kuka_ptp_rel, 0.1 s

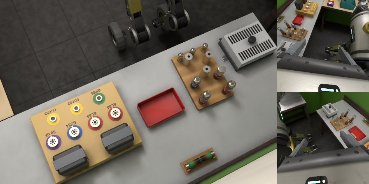R joints 98 107 -47 127 -33 83 -35, 238 -269 1146, 37 68 -63, 92 -34 18, 110. L joints 63 61 -4 131 -49 89 -6, 255 157 1148, 13 -80 -59, -99 -10 -9, 110. Torso joints 326. Base. Camera 934 -546 1989, -29 17 -94, 41 91 4

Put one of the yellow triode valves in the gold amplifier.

R: PTP_REL {A1 0.23, A2 0.33, A3 0.13, A4 0.14, A5 0.30, A6 0.12, A7 -0.02}
L: PTP_REL {A1 0.10, A2 0.15, A3 0.29, A4 0.25, A5 0.28, A6 -0.07, A7 0.23}
SET_base({forward 20.8, left 0.0, turn_left 0.00})
